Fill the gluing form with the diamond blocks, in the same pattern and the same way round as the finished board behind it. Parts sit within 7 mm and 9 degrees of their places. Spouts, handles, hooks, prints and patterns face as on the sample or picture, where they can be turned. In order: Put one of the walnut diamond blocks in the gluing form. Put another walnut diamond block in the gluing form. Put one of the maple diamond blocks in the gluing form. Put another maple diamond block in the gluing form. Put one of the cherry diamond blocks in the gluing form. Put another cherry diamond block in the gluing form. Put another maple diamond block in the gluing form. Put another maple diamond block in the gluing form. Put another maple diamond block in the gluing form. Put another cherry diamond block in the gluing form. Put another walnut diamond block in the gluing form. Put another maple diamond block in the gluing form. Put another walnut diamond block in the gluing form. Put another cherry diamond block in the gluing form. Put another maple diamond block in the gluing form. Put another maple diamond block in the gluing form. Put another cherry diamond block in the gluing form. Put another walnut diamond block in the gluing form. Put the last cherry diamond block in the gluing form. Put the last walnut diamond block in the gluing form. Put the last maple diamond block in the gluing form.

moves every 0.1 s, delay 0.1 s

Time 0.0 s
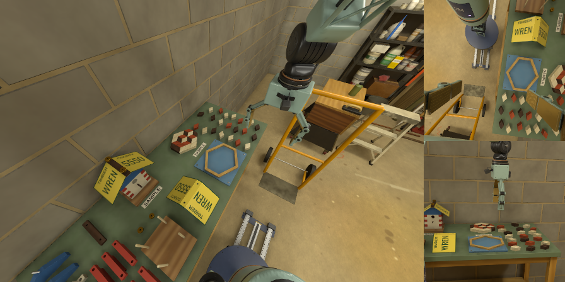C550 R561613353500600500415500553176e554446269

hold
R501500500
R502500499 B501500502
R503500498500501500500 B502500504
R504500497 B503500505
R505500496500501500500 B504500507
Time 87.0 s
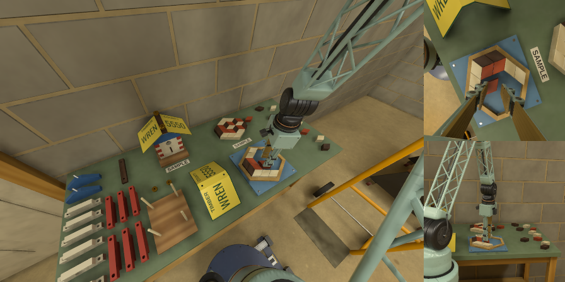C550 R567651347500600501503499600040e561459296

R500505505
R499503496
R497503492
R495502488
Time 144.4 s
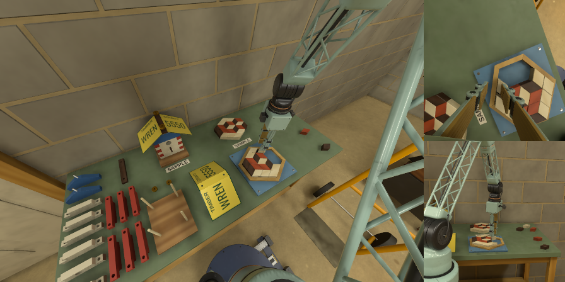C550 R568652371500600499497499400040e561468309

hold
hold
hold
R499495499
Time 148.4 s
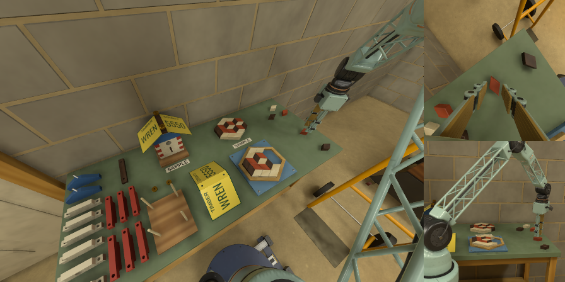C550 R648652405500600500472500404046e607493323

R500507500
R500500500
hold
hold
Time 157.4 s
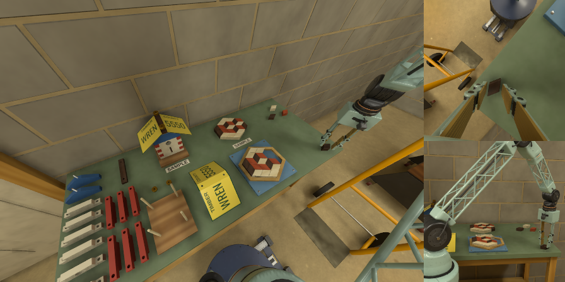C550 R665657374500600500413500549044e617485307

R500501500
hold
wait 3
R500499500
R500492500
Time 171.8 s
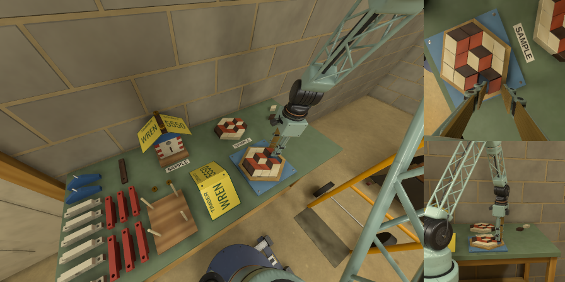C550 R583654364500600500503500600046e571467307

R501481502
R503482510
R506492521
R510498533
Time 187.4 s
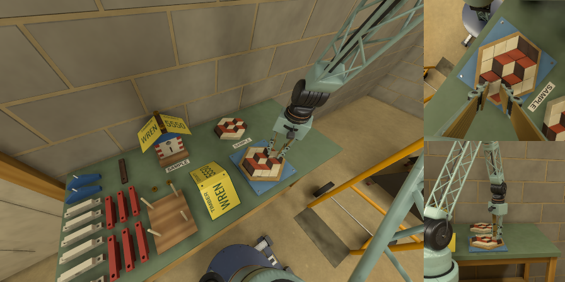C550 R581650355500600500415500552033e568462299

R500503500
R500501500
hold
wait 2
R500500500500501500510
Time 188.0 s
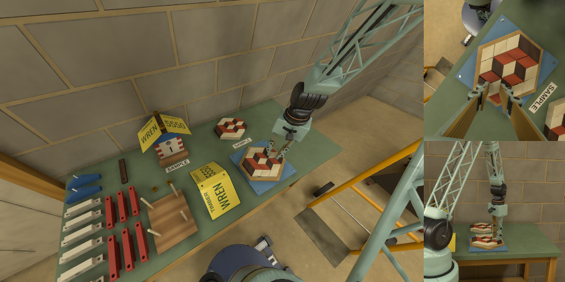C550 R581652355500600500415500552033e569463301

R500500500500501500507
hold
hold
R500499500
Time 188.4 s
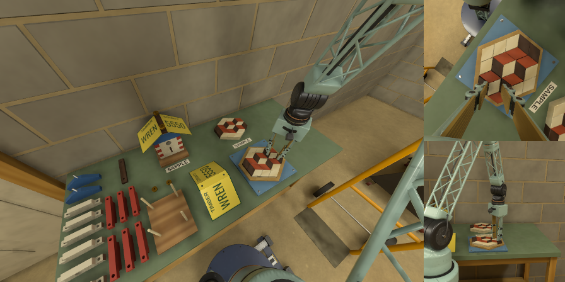C550 R581652355500600500415500553041e569463301

R500492500
R500483500500500500540
R500471500500500500540
R500463500500500500540
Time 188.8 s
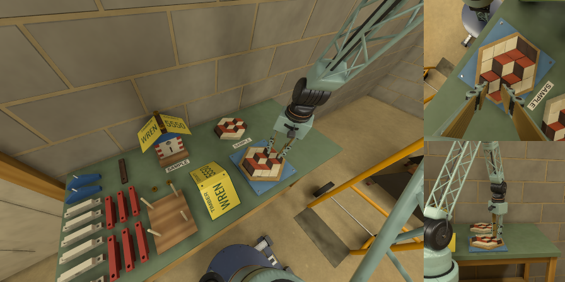C550 R581646355500600500415500553041e568461298

R500457500500500500540
R500455500499500500540
R500459500499500501538
R500468500
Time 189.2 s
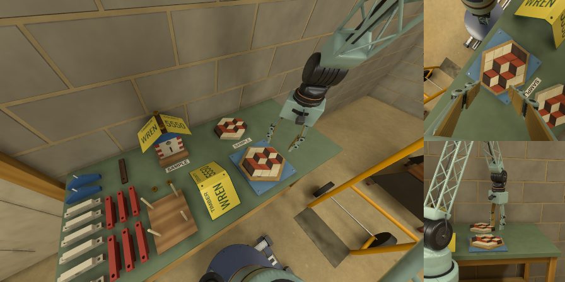C550 R581627356501600501415500553093e565453283

R501480500
R500488500
R500495501
hold
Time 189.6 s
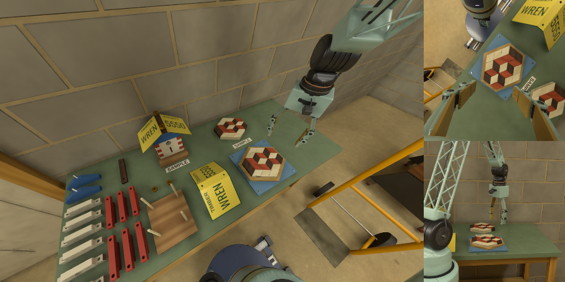C550 R581619355500600501415499553110e564449276

hold
hold
hold
hold
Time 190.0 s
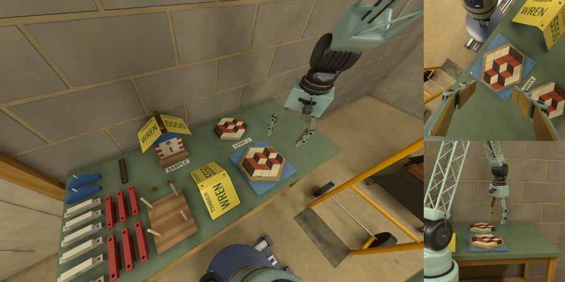C550 R581619355500600500415500553110e564449276

hold
hold
hold
hold
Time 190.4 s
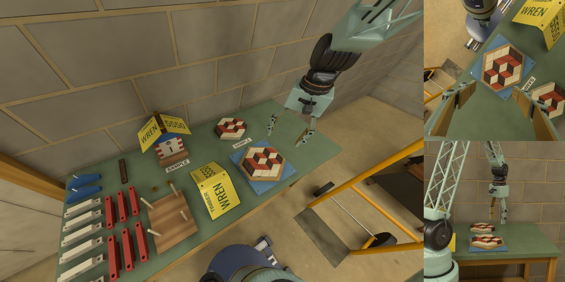C550 R581619355500600500415500553110e564449276

hold
hold
hold
hold
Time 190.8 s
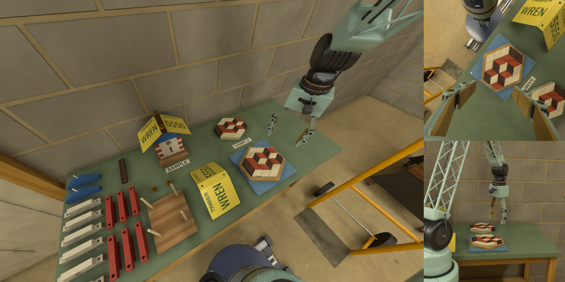C550 R581619355500600500415500553110e564449276

done
